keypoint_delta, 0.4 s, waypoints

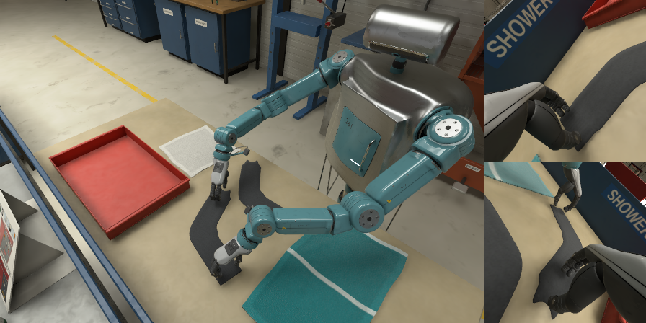R -80 824 734, 1 100 2, -35 2 -94, 51, tips 15 14 124, 21 80 126, 4 80 125. L -40 823 422, 1 100 1, 90 -2 43, 42, tips 16 -19 124, 21 -75 125, 4 -76 125. Base. Camera 1675, 0 67 74, 100 -1 0

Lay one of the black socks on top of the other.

R500516500502500504498500496t500499500i500500500m500500500 L498516499504500504496500500t500501500i500498500m500499500 B500501500
